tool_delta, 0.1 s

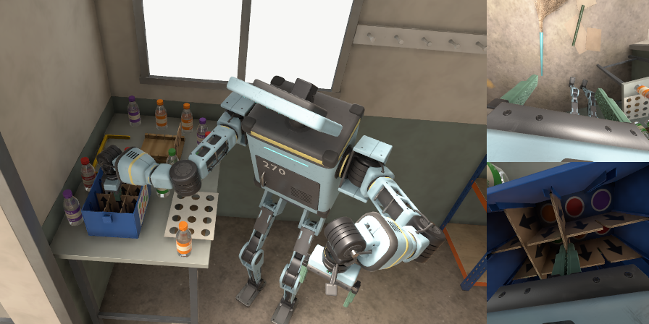R -414 1163 1063, 0 100 0, -3 0 -100, 2. L 266 878 523, 0 100 0, -85 0 52, 110. Base. Camera 1255, 5 66 75, 100 -7 0

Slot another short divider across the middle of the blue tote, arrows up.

R500500501500500500516 L500500500 B500500500
